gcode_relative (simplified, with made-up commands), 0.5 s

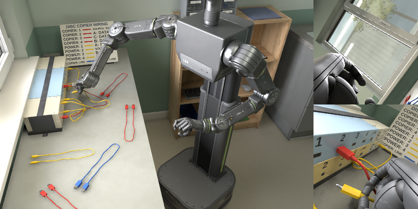R 467 -563 851, 24 -26 -94, -30 -94 18, 0, tips 14 31 90, 16 43 91, 5 37 53, -8 35 48, -18 35 43. L 337 105 933, 82 -27 -50, -37 40 -84, 13, tips 14 -22 91, 14 -57 91, 5 -37 62, -9 -34 56, -18 -33 50. Base. Camera 987 719 1783, -52 -59 -62, -76 65 1

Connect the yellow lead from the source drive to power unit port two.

T1 G91 G1 X14.8 Y-8.8 Z-18.3 A-1.4 B-1.3 C-13.4 S0.0
T2 G91 G1 X0.4 Y-0.1 Z-0.1 A0.0 B0.0 C0.0 S13.2
